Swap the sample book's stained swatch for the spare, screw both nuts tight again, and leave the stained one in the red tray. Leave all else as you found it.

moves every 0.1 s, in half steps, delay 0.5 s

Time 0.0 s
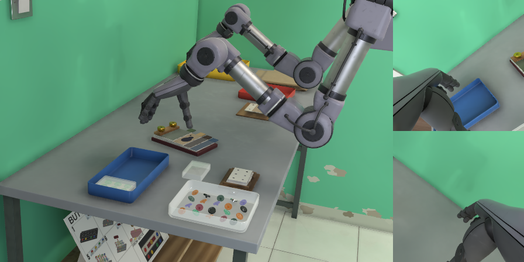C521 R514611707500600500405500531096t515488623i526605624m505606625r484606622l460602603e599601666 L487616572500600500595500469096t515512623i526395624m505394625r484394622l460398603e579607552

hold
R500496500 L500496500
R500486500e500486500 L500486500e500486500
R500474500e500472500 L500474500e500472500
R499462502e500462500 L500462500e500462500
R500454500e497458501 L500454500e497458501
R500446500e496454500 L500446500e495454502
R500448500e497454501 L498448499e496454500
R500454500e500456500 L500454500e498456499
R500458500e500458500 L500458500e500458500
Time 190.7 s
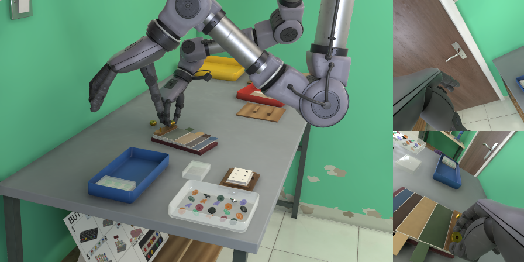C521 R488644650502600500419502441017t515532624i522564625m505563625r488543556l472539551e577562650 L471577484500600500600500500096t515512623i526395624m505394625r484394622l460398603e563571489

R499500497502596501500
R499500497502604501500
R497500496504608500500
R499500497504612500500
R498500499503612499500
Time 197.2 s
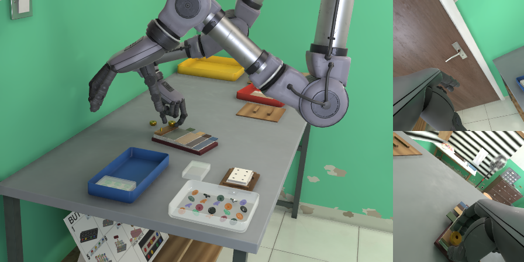C521 R488644650500600501594500465027t515526624i522568625m505567625r489540566l473537559e530563629 L471577483500600500600500500096t515512623i526395624m505394625r484394622l460398603e563571489

Rt501509497i500496498m500497498r500500498l500500499
Rt501515495i499492497m500494497r500500497l500500497
Rt501512496i500494498m500495498
R500500500500508500500t501511497r500500497
R500500500499546502500r500500497l500500498
R500500500499588502500l500500498
R502500501500608500500t502512496i499493498m500494498r500500497l500500498
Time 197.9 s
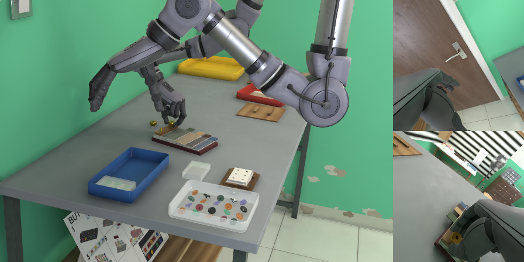C521 R488644650500600501594500465018t515530624i522564625m505563625r489540565l473537559e530563629 L471577483500600500600500500096t515512623i526395624m505394625r484394622l460398603e563571489

R502500501498612499500t502514496i499492498l500501498
R502500501497614501500t502515495m500493497r500501497l500501498
R502500501498614504500l500501498
R501500498499612502500r500501498l500501498
R501500498499614502500
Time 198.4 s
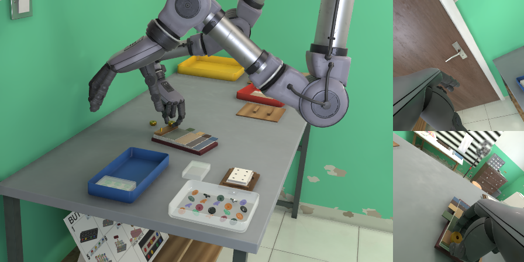C521 R488644650500600501572501430018t515531624i522564625m505563625r489540561l473537555e535562638 L471577483500600500600500500096t515512623i526395624m505394625r484394622l460398603e563571489

R501500498498614504500
R501500498498614504500i499492498r500501499l500501499
R501500498498610504500
R502500496501606503500
R501500498501600503500
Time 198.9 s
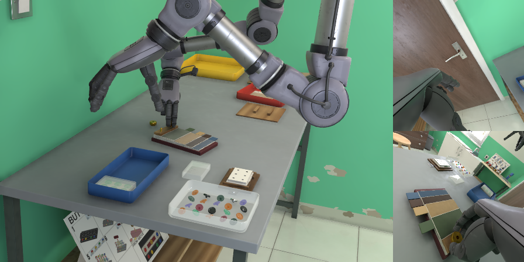C521 R488645650501600501478502402017t515531624i522564625m505563624r488541557l473539552e562562652 L471577483500600500600500500096t515512623i526395624m505394625r484394622l460398603e563571489

R499500497501598503500
R499500497501594503500
R500500496502596501500
R500500496504596502500t503515496m500493498r500501500
R499500497504602500500
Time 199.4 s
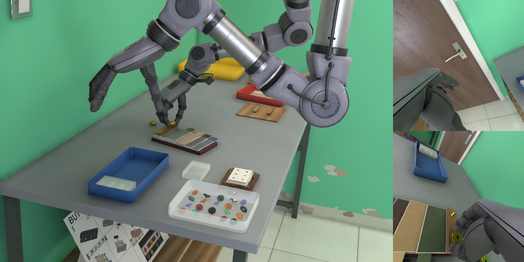C521 R489645650501600500406501466017t514531624i522564625m505563624r488542556l472540551e584564643 L471577484500600500600500500096t515512623i526395624m505394625r484394622l460398603e563571489

R497500496502608501500
R496500498502612501500
R498500499502614501500
R498500499503616499500
R498500499501614498500
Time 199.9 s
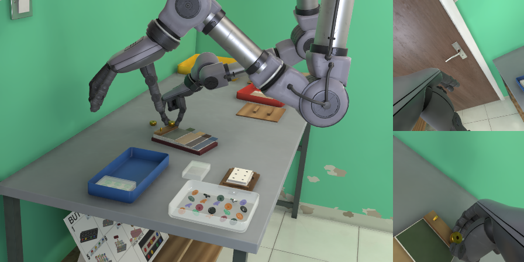C521 R489645650500600499413501550017t514531624i522564625m505563625r488543556l472540551e584569623 L471577483500600500600500500096t515512623i526395624m505394625r484394622l460398603e563571489

R498500499501612498500
R498500499501616498500
R498500499499614497500
R500500500499614497500
R500500500499614497500
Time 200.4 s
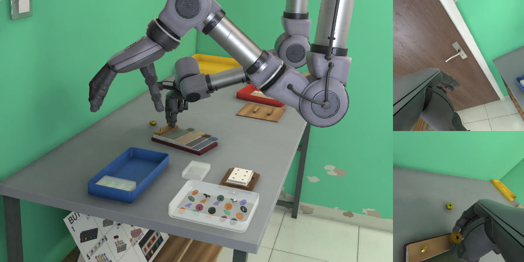C521 R488645650499600500496500600017t515531624i522564625m505562625r488543556l472540551e564572611 L471577483500600500600500500096t515512623i526395624m505394625r484394622l460398603e563571490

R501500498499608497500
R501500498499570497500
hold
R501500498498504499500
hold
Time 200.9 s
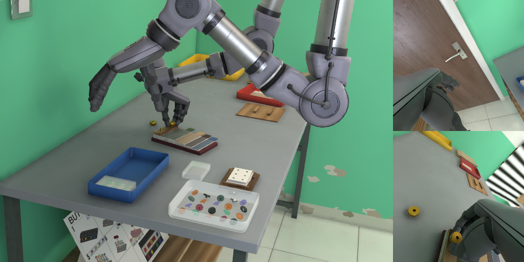C521 R488645650499600500584501555017t515531624i522564625m505562625r488543556l472540551e539568616 L471577483500600500600500500096t515512623i526395624m505394625r484394622l460398603e563571489

Rt502512497i499494498m500495498
R501500498500498500500t501504499i500498499m500498499
R501498498500494500500t500499500i500501500m500501500
R501498498500482500500
R500496500500466500500t500499500i500501500m500501500
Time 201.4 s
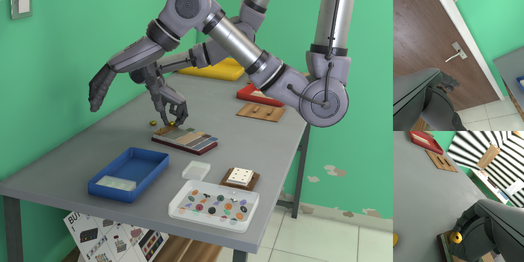C521 R488645650500600500599500517017t515531624i522564625m505562625r488543556l472540551e533565620 L471577483500600500600500500096t515512623i526395624m505394625r484394622l460398603e563571489

R500498500500434500500i500501500m500501500
R500500500500406500500t500497500i500503500m500503500
R501502498500392500500t500493500i501506500m500508500r500499503l500499502
R501500498502392501500t499493500r500499505l501498505
R500500500502390501500r500499505l501498506
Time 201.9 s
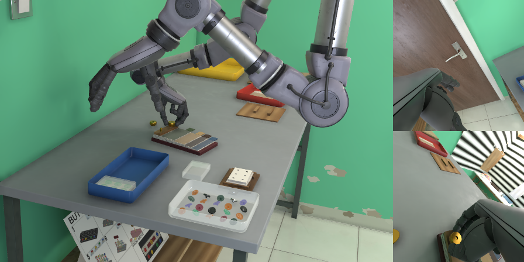C521 R488644650500600500595500530021t516529624i522565625m505564625r488543556l472540551e535566618 L471577483500600500600500500096t515512623i526395624m505394625r484394622l460398603e563571489

R503500499502388501500r500499505l500499505
R500500500501390503500r500499504l500500504
R500500500501390503500r500498504
R500500500501388503500
R502500501499390502500l500500501
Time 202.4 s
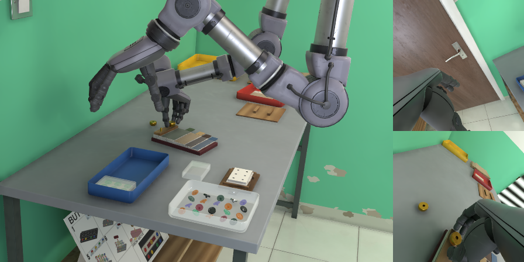C521 R488644649501600499533500594035t515522624i523572625m505572625r488542560l473538555e556571611 L471577483500600500600500500096t515512623i526395624m505394625r484394622l460398603e563571489

R500498500499390502500r500500501
R501498503499390502500
R500498500499396502500
R499498502497400501500
R499498502497404501500
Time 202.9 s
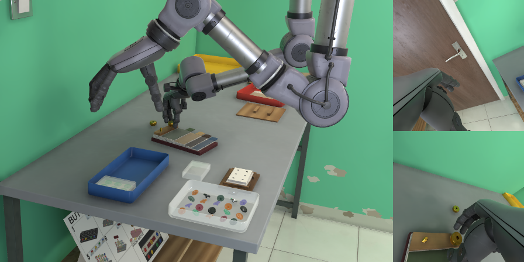C521 R488644649501600500439500579036t515521624i523572625m505572625r489540565l473538559e580571617 L471577483500600500600500500096t515512623i526395624m505394625r484394622l460398603e563571489

R499498502497404501500
R500498500497402501500
R497498501496396500500
R496498503496392498500
R497496501496388498500
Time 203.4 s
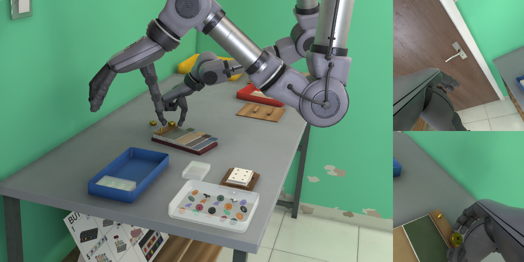C521 R489644649501600501400501498036t515521624i523572625m505572625r489540566l473538559e586566636 L471577483500600500600500500096t515512623i526395624m505394625r484394622l460398603e563571489

R498496499496390498500
R497496501496390498500
R496498500496390498500
R498498499499390497500
R499498497499390497500
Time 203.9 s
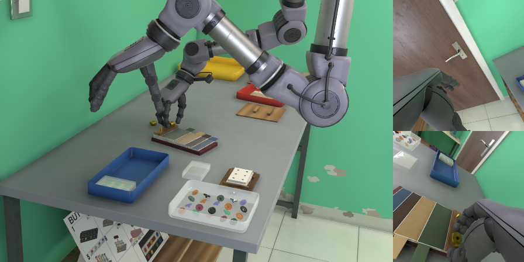C521 R489645650500600502443501418036t515521624i523572625m505572625r489540566l473538559e570561652 L471577484500600500600500500096t515512623i526395624m505394625r484394622l460398603e563571489

R498498499502390496500
R496498498502388496500
R499498497502390496500
R499498497502410496500
R498498499502452496500
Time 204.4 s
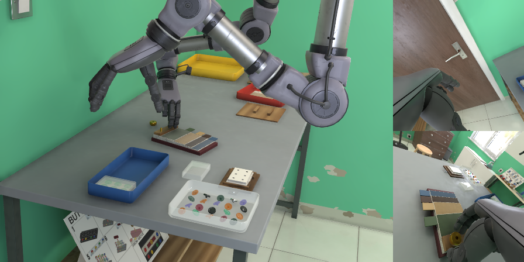C521 R488644650498600500539501408036t515521624i523572625m505572625r489540566l473538559e543562644 L471577483500600500600500500096t515512623i526395624m505394625r484394622l460398603e563571490

hold
R499498502
hold
R500502500500500500500t500503500i500497500m500497500
Rt500505500i500495500m500495500
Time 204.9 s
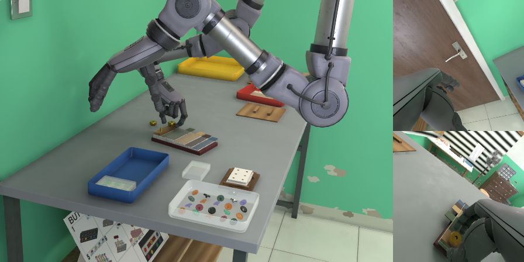C521 R488644649500600499594500465036t515521624i523572625m505572625r489540566l473538559e530562629 L471577483500600500600500500096t515512623i526395624m505394625r484394622l460398603e563571490

R502502501t500505500
R502502501t500505500i500495500m500495500
Rt500504500i500495500m500495500
Rt500504500i500495500m500495500
Rt500504500i500495500m500495500
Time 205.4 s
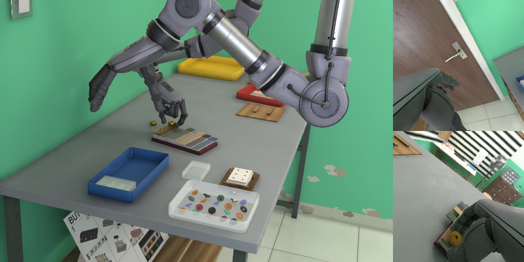C521 R488644650500600500594500465031t515523624i522570625m505570625r489540566l473538559e529562629 L471577483500600500600500500096t515512623i526395624m505394625r484394622l460398603e563571489

Rt500502500i500500499m500495500
Rt500503499i500497499m500499499
Rt501510497i500494498m500496498r500500498l500500498
Rt501512496i499492498m500495497r500500497
Rl500500497
